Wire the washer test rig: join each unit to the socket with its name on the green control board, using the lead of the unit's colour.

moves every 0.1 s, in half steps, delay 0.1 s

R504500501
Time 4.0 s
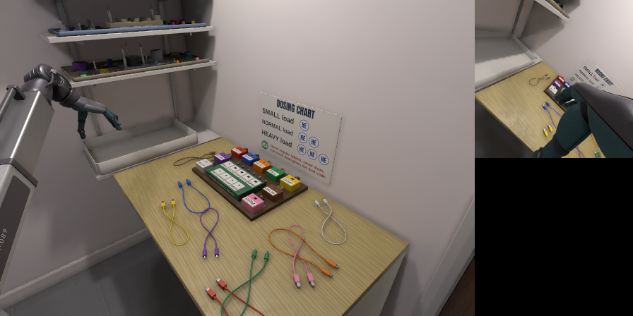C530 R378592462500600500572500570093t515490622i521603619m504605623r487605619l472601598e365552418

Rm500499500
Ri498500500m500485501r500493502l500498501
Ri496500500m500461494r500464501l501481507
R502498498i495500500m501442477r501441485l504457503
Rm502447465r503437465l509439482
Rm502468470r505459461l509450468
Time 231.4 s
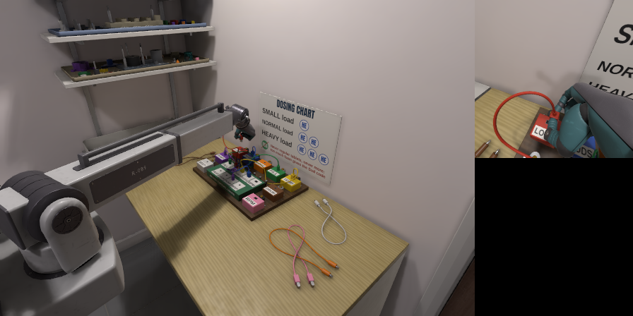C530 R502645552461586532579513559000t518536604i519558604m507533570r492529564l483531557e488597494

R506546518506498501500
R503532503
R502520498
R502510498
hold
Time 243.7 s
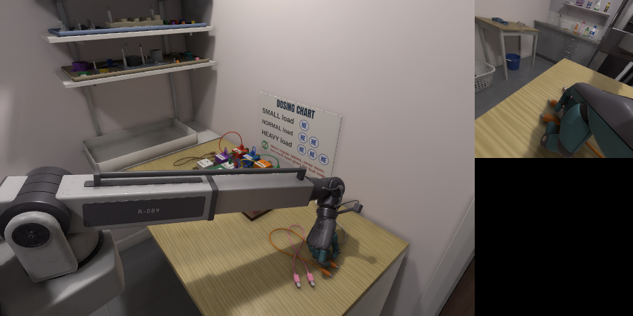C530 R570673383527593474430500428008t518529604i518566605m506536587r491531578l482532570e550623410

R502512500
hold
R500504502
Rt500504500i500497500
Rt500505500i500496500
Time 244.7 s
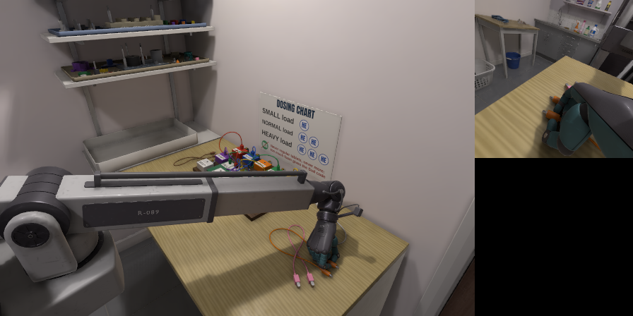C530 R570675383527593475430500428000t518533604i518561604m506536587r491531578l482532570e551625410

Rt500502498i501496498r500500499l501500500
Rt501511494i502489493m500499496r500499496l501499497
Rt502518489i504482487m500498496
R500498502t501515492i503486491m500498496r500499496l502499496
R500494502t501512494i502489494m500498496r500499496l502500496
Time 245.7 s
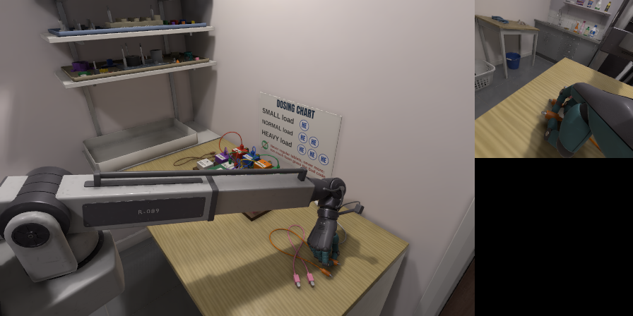C530 R570672383527593475430500428000t517536605i522558604m506533578r492529571l484531562e551622410

R502472500m500499496r500499496l500500498
R500484500m500499496r500500496l500501498
R500492500
Rm500500497r500500497
hold
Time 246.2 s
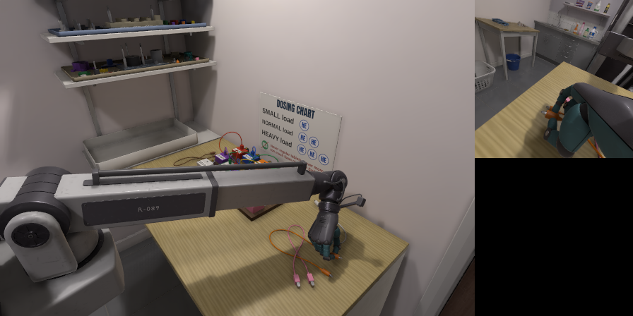C530 R570666383527593475430501428000t518536605i522558604m507531572r492529566l483531557e551616410

Rt502510493m500501498r500500497l501500500
hold
hold
R497492503497496503500
R493482505494492507500
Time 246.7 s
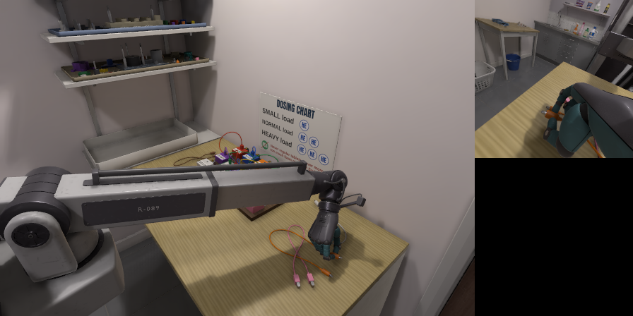C530 R570665383527593475431500428000t518536605i522558604m507532570r492528564l483531556e551616410

R486468507489484512500
R479456510486478515500
R475448511486472517500
R473448510485470519500t503513491i500489493
R473448510484470517500t503515489i500487491
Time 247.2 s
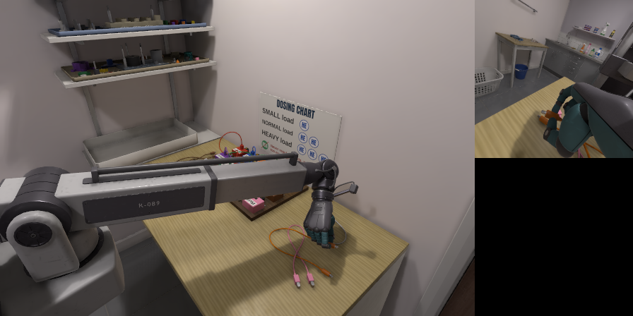C530 R565655385520593470446485417000t519536605i522558604m507532570r492528564l483531556e545612415

R475450509484470515500t503517488i502485490
R475450509487468513500t502518487i504484489
R475452509487468513500t501520485i504483487
R475450511484468515500t501521485i504482487
R477452511484470517500
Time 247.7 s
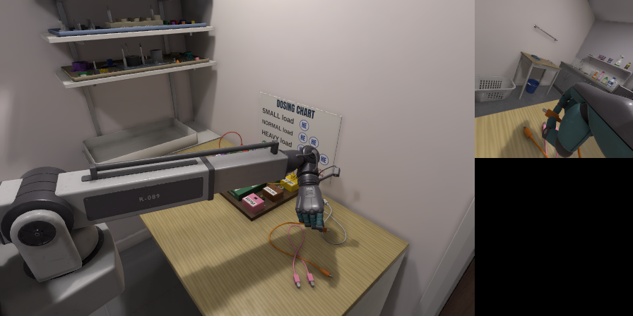C530 R558642387517591463475468409000t521536604i519558604m507532570r492528564l483531556e532604420

R477450509484472517500t501521484
R477452509482474516500
R475452509481476518500
R475452511481478520500
R475450511481478520500
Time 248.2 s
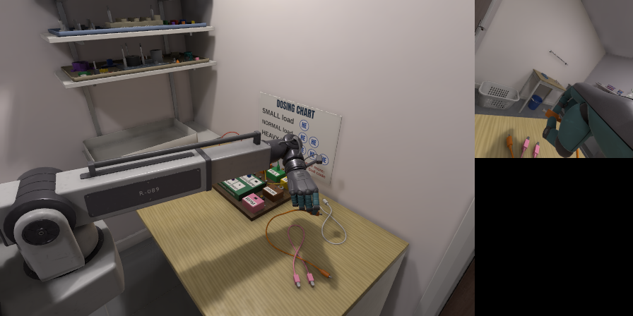C530 R551628389512587453504452412000t520537604i519558604m507532570r492528564l483531556e520598424

R475450511481478520500
R475448513481478522500
R475446513481478522500
R473446510481478522500
R473448510481476520500
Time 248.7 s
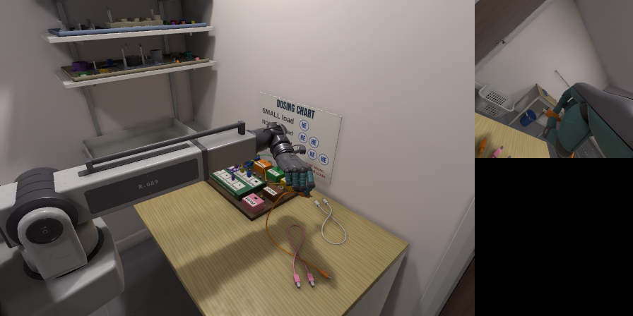C530 R544614392506580441531442425000t520537604i519558604m507532570r492528564l483531556e509590427

R473448510481474520500
R473448510483474521500
R473446510483474521500
R473446510483472519500
R473448510483472519500
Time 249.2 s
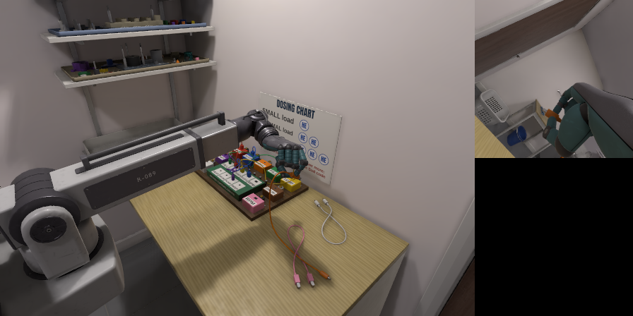C530 R536600394507571430558440445000t520537604i519558604m507532570r492528564l483531556e496582428

R471448510483472521500
R471448510485472521500
R473448508485472521500
R473446510483472521500
R473446510483472519500
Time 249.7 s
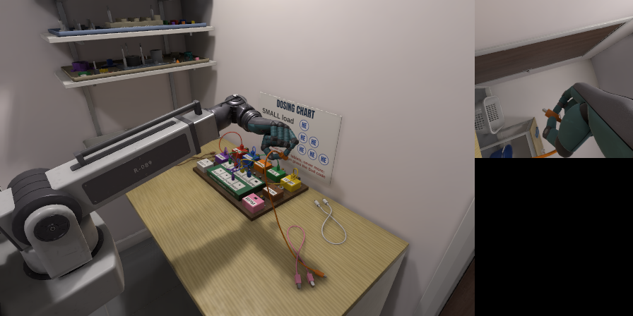C530 R529585397514563424580447471000t520537604i519558604m507532570r492528564l483531556e481572425

R473448510483472519500
R473450512483472521500
R476454515483472521500
R479460518486476517500
R486472515489482514500
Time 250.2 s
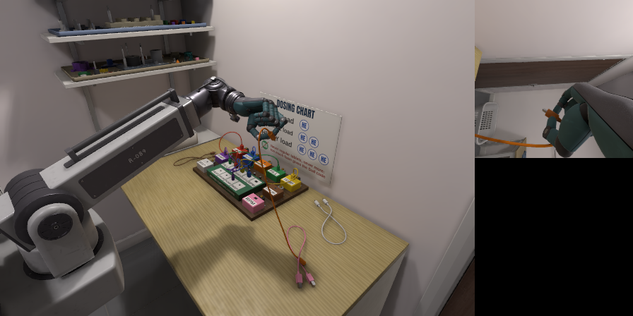C530 R522572400523555419592461500000t520537604i519558604m507532570r492528564l483531556e468561422

R493484513494488509500
R498492508497494503500
hold
hold
hold
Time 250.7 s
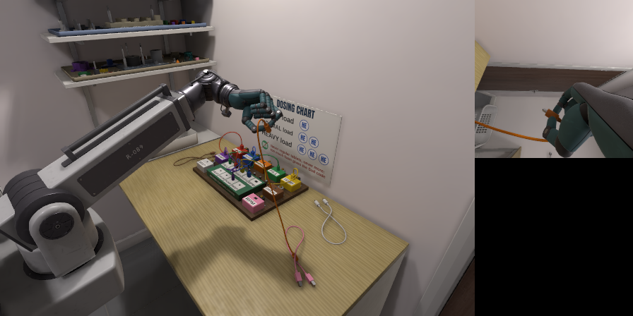C530 R520568402526553419594466508000t520537604i519558604m507532570r492528564l483531556e464557421

R502500500500500502500
Rt500520483
R500500502
R492496506
R485492511
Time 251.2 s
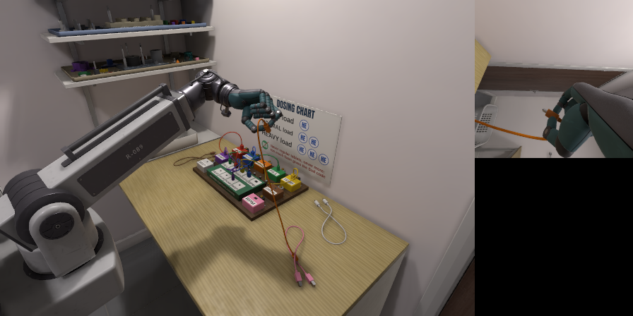C530 R520568402526553419594467509000t520537604i519558604m507532570r492528564l483531556e464556421

R473486518
R464482523
R461480526t500518485i504483489
R463482526t500519484i504482488
R471486520t500517486i504484489
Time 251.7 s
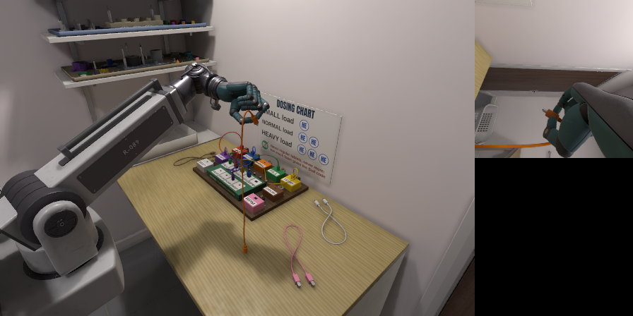C530 R511564408526553419594467509000t520537604i519558604m507532570r492528564l483531556e458553425

R481488512i504484490
R492494506t499512490i502489493m500500499r500500497l500500499
Rt499509492i502491495r500500498
hold
Rl501500501
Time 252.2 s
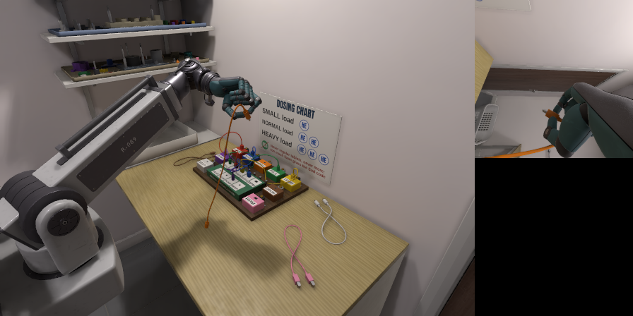C530 R507562410526553419594467509000t519537604i519559605m507532569r492528563l483531555e454551428

R502500500
hold
hold
hold
hold
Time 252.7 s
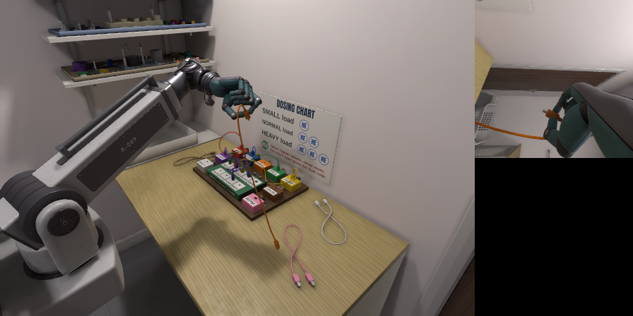C530 R507562410526553419594467509000t519537603i519559605m507532569r492528563l483531556e454551428

hold
hold
hold
hold
hold
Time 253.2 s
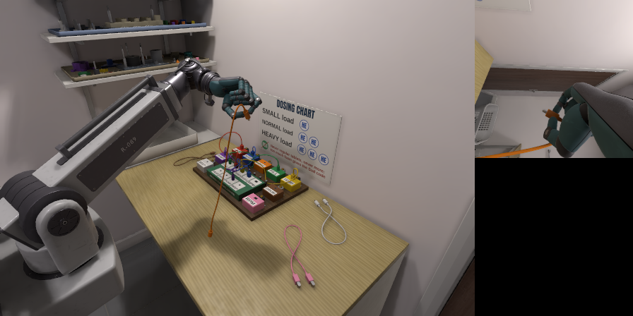C530 R507562410526553419594467509000t519537603i519559605m507532569r492528563l483531556e454551428

hold
hold
hold
hold
hold
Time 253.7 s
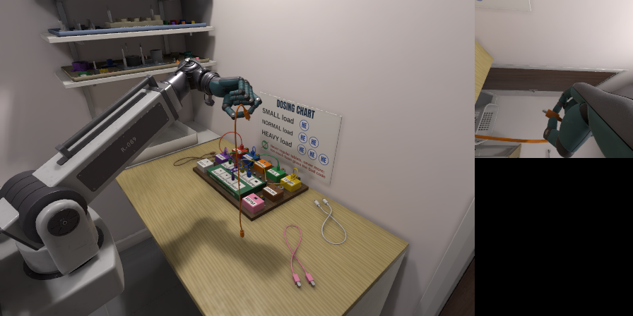C530 R507562410526553419594467509000t519537603i519559605m507532569r492528563l483531556e454551428

hold
Rt499509494i501489494m500500501
hold
hold
hold
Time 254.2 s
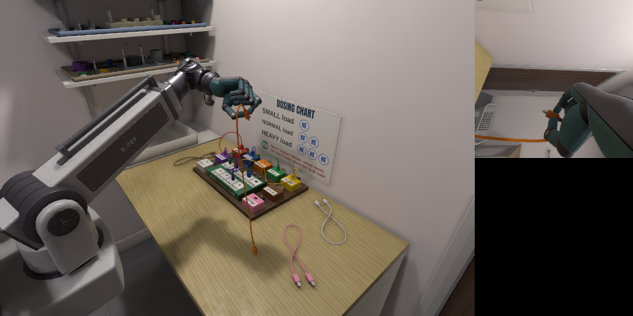C530 R507562410526553419594467509000t518537604i519559605m507532570r492528563l483531556e454551428

hold
hold
hold
hold
hold
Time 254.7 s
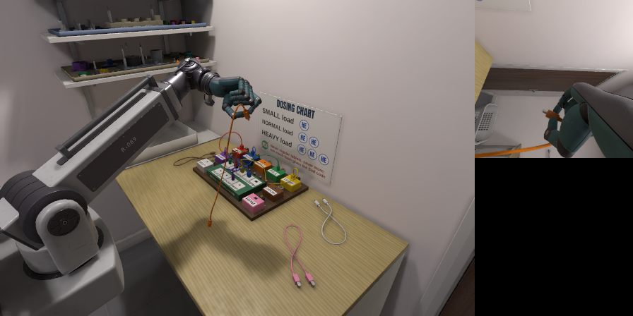C530 R507562410526553419594467509000t518537604i519559605m507532570r492528563l483531556e454551428

hold
hold
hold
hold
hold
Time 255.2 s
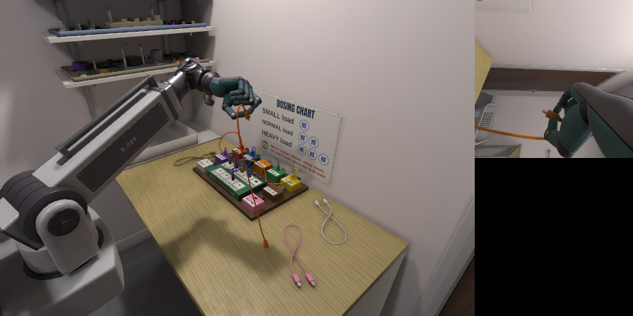C530 R507562410526553419594467509000t518537604i519559605m507532570r492528563l483531556e454551428

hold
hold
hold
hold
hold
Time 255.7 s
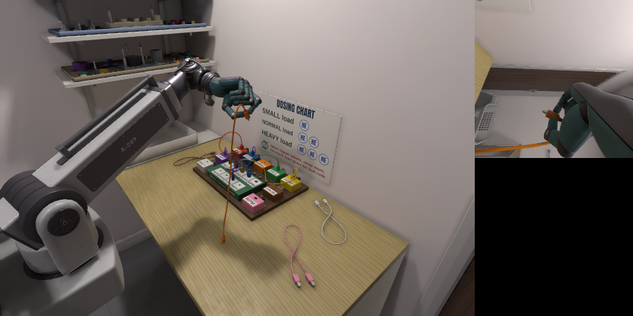C530 R507562410526553419594467509000t518537604i519559605m507532570r492528563l483531556e454551428

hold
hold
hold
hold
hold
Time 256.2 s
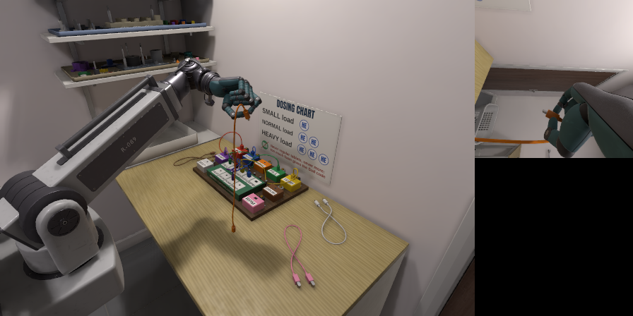C530 R507562410526553419594467509000t518537604i519559605m507532570r492528563l483531556e454551428

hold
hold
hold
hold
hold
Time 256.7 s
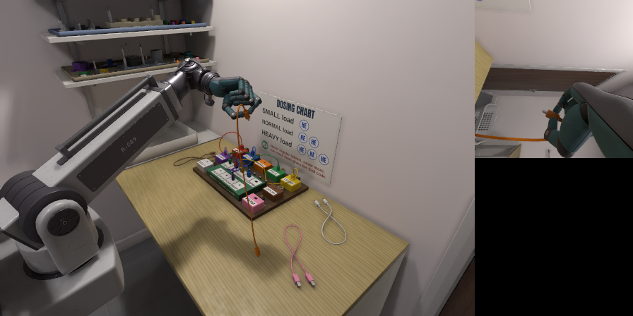C530 R507562410526553419594467509000t518537604i519559605m507532570r492528563l483531556e454551428

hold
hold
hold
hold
R503514505t501511493i503487492r499501500l500500502
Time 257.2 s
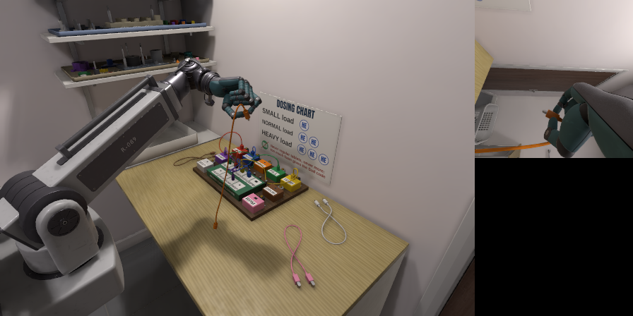C530 R507562410526553419594467509000t518537604i519559605m507532570r492528563l483531556e454551428

R504530511t502514491i504484489
R501552523t502515490
R495572532t502518487i504482486
R484582542500498500500t502522484i505480484
R472584549500498502500t503524481i506478481
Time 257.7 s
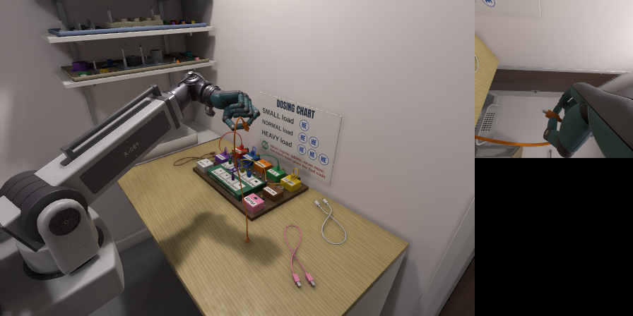C530 R506575416526552419594467509000t518536604i519558604m507532570r492529564l483531557e453560431

R461578555499496504500t503527477i506476478
R456570558497494505500t504529473i507475475
R457564562496492507500t504530471i507475475
R460560567498492508500
R463558572498494508500l501500500
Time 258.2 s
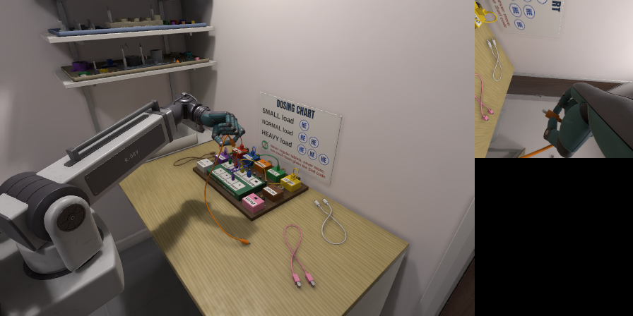C530 R495593431529550419594470515000t518536604i519557602m507532570r492529564l483531557e445575442

R465558572496494507500
R468558575496494507500
R472558576496492507500
R478558577496492507500
R484558578499492506500
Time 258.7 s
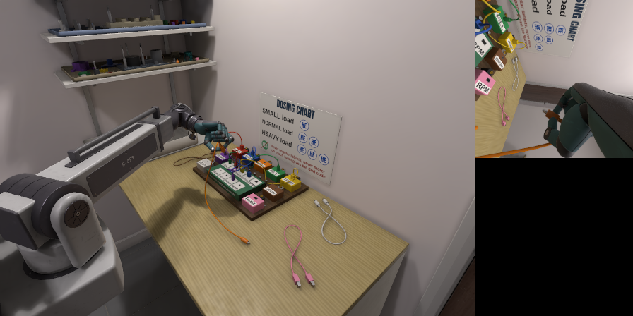C530 R487609451531549418595476522000t518536604i519557602m507532570r492529564l483531556e437587459

R488556579499492506500
R492558580496492507500
R491558582496494507500
R491558582496494507500t505530471i507475477
R492556580497492505500
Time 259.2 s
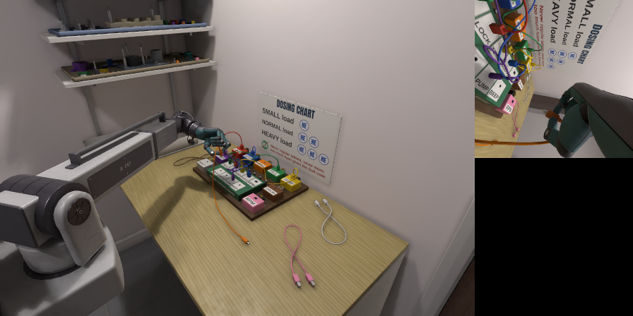C530 R483624473534547419594482528000t518536604i519557602m507532570r492529564l483531556e434599478

R492558580499492506500
R492558578498492508500
R491558576496492507500
R493560564497494505500
R495564548499496504500
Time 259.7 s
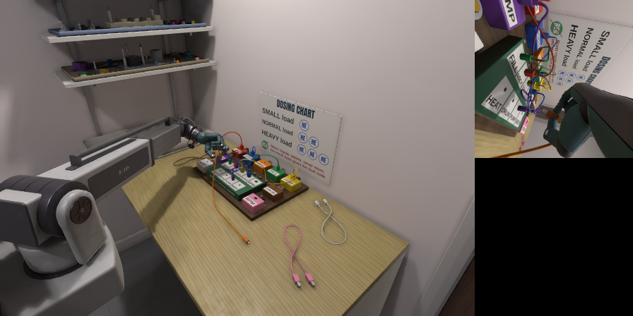C530 R481639493537546419593488535000t519536604i519557602m507532570r492529564l483531556e432611497

R498558528502496502500
R500550510
R502534500
R502520498t504528474i506477482m500500499r500500498
R502508500t503525478i505480486m500499498r500499497l500500498
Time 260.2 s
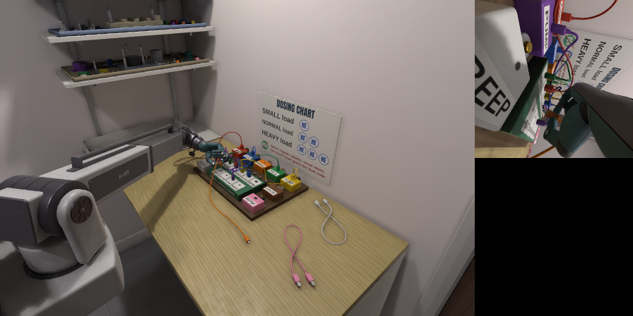C530 R480652499538546420592489537000t519536604i519557602m507532570r492529564l483531556e431623503

R502502500t502522482i504484490
Rt501518485i503487493r500499497
Rt501516486i503487493r500500499l501500500
Ri503486491m500501501l501500501
hold
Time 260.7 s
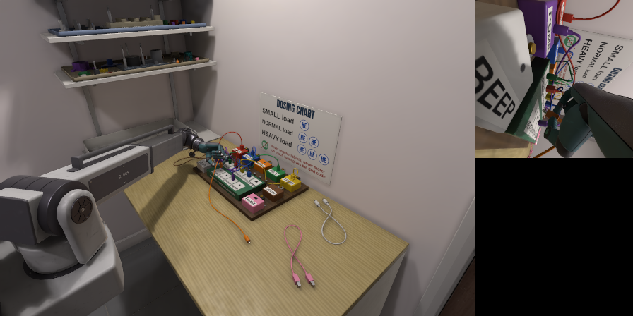C530 R480653499538547420592489537000t519537604i519558605m507531568r492528562l483531554e431624503

hold
hold
R502500498r499501500l501500502
R504500499
hold
hold
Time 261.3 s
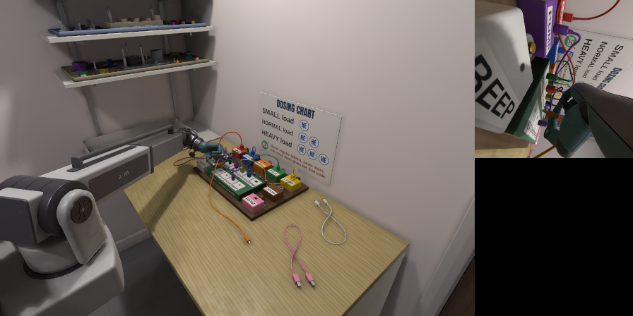C530 R481653499538547420592489537000t519537604i519559605m507532569r492529563l483531556e431624503

hold
R500502498496500507500
R500506498493500515500
R502510500492500519500
R502512500492500519500
R502512500
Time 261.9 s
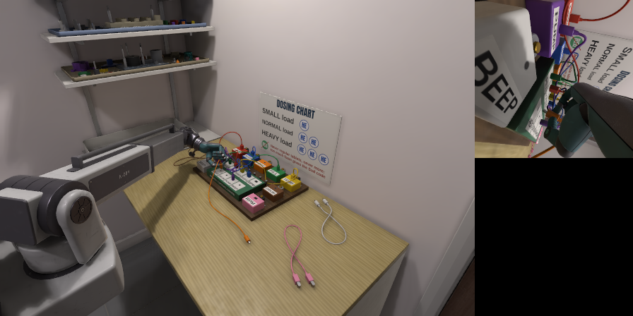C530 R480654499534546418593498537000t519537604i519559605m507532569r492529563l483531556e433623504

R502512500
R502512500
R500510502
R499510506500500502500t501517486i503484489m500500501r500500499
R498510508t502520483i504481486
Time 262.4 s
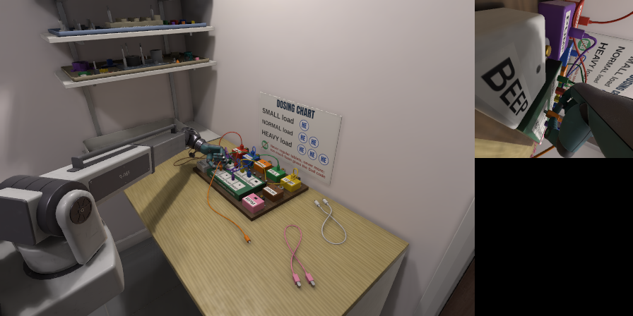C530 R480656499532546417593503537000t518537604i519559605m507532569r492529563l483531556e434624505

R499512506t503522480i505478483
R499516504t505525476i506476479
R502518502t506527473i507474476
R502516500t506529469i508473473
Ri507473475
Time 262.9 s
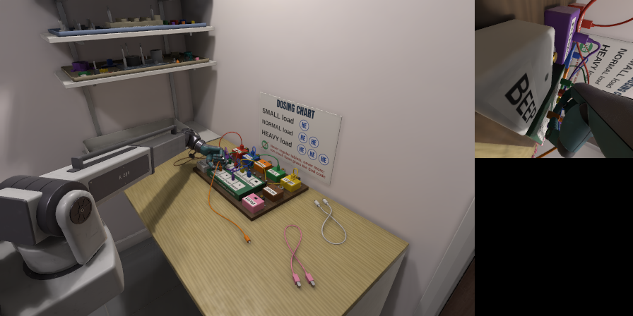C530 R479658500532546417593504537000t516537604i519558604m507532570r492529564l483531556e434626506

R502510500t507529471
R502504500
R502500500500500500500
R502500500
R502500500
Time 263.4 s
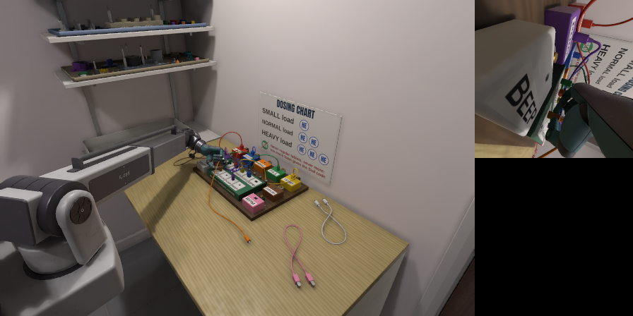C530 R480659500531547417593504537000t516537603i519558603m507532570r492529564l483531556e434626506

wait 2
Rt504518487i503485490l500500501
Rt499500500i500501500r500500501l501500500
Rt500499500r501500500l501500500
Rr500500499l501500500
Rt500499500i500500499r500500499
Rt500499499i500501500
Rt500495501i499504501m500500501r499500501l500500501
Rt500492500i498507501m500501508r499499505l499500505
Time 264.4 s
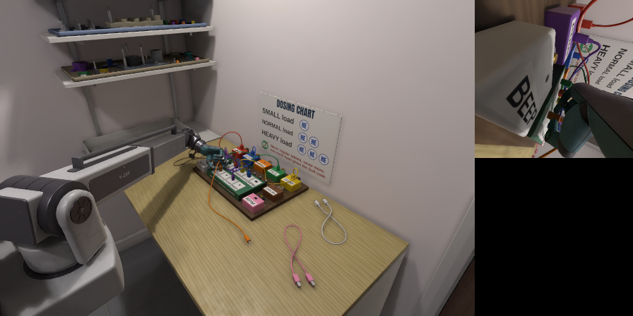C530 R479659500531546417593503537000t516535604i519561603m507532570r493529564l483531556e434626506

Rt501493500i498507502m499502509r499501509l500499508
Rt501497500i499503501m499502508l500501508
Rt501501500l500501505
Ri500499500m500501503r500501503l500501503
R502498502m500501503r500501503l500501502
R499496506m500501503r500501503l500501502
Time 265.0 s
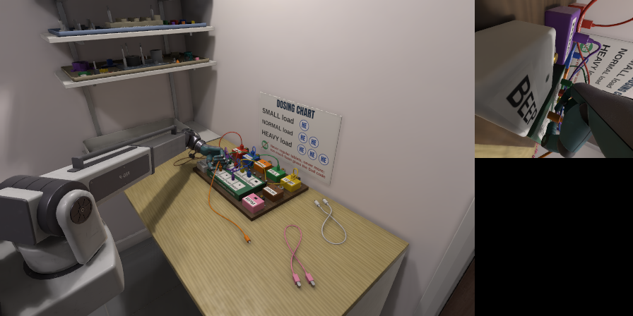C530 R479659500531546417593503537007t517529604i518567605m506534580r492530573l482531565e434626506

R495492511m500501503r500501504l500501506
R494486517m500501503l500501505
R487478522m500501503
R478470526m500501503
R470462524
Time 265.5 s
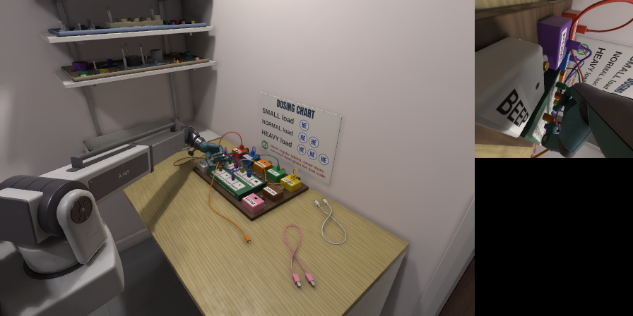C530 R478656504531546417593503537007t517530604i518567605m507535584r492531579l482532570e432623509

R466454521m500501502
R469448518
R474446515
R486452509
R495464503
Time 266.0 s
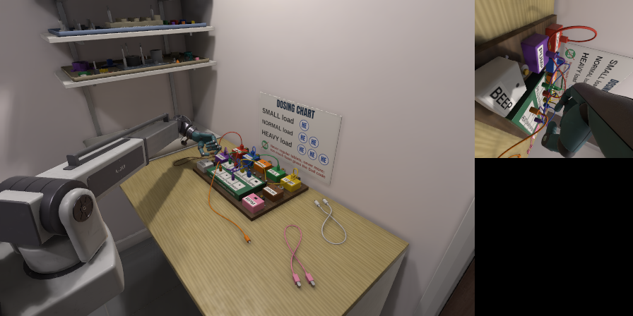C530 R469644509532547417593503537007t517530604i518567605m507536586r492531579l482532570e425613514

R500478500
R502490500
hold
hold
hold
